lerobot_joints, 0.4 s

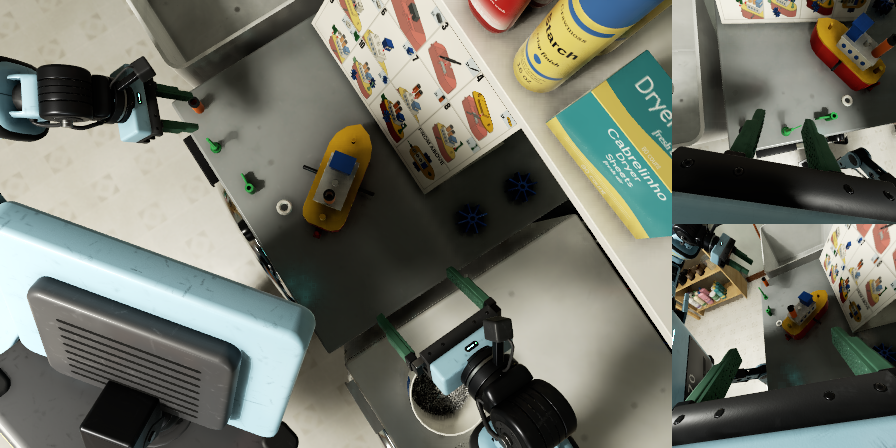R joints 101 43 -30 108 -67 89 -6, 458 -144 317, 5 80 -60, 97 -18 -17, 110. L joints 150 98 -103 139 -86 68 12, 400 338 164, 51 -33 -79, -52 -85 1, 46. Torso joints 380. Base. Camera 405 -33 1069, 5 6 -100, 73 -69 0
{"right_j1.pos": 101.4, "right_j2.pos": 42.8, "right_j3.pos": -29.9, "right_j4.pos": 108.3, "right_j5.pos": -66.8, "right_j6.pos": 89.3, "right_j7.pos": -5.6, "right_grip.pos": 100, "left_j1.pos": 149.8, "left_j2.pos": 98.2, "left_j3.pos": -102.7, "left_j4.pos": 139.2, "left_j5.pos": -85.8, "left_j6.pos": 67.8, "left_j7.pos": 11.9, "left_grip.pos": 42, "t1.pos": 379.8, "forward.pos": 0.0, "left.pos": 0.0, "turn_left.pos": 0.0}

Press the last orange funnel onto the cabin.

{"right_j1.pos": 101.7, "right_j2.pos": 42.7, "right_j3.pos": -29.9, "right_j4.pos": 108.1, "right_j5.pos": -66.8, "right_j6.pos": 89.4, "right_j7.pos": -5.6, "right_grip.pos": 100, "left_j1.pos": 147.2, "left_j2.pos": 107.9, "left_j3.pos": -107.4, "left_j4.pos": 133.8, "left_j5.pos": -86.6, "left_j6.pos": 66.5, "left_j7.pos": -2.9, "left_grip.pos": 42, "t1.pos": 378.7, "forward.pos": -0.1, "left.pos": 0.3, "turn_left.pos": 0.0}
